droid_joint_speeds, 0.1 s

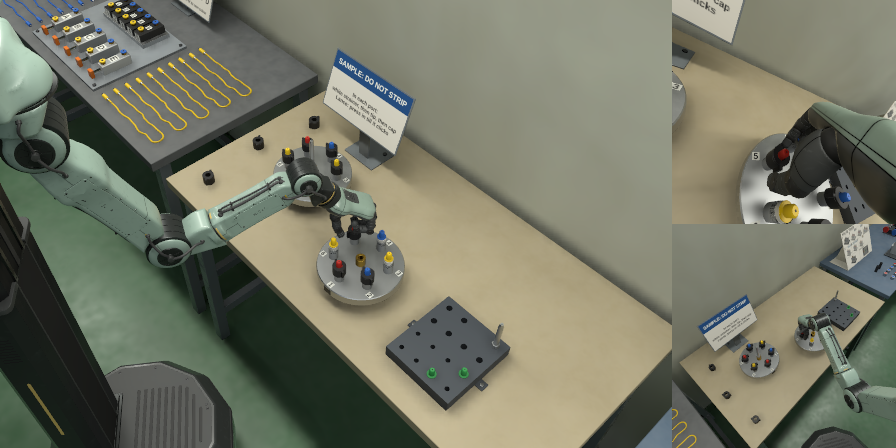R joints -11 19 93 -5 -76 6, 692 123 979, 0 -1 -100, 100 7 0, 32, tips 19 21 149, 19 91 150, 8 53 90, -13 48 79. Torso joints 768. Base. Camera 502 -1016 2328, 8 65 -75, 99 -13 0

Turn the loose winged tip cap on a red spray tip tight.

[0.29, 0.12, -0.19, 0.93, -0.10, -1.46, 0.72, 0.000, 0.000, 0.000, 0.000, 0.000, 0.000, 0.000, 0.000, 0.000, 0.000, 0.000, 0.000, 0.000, 0.000, 0.000, 0.00]
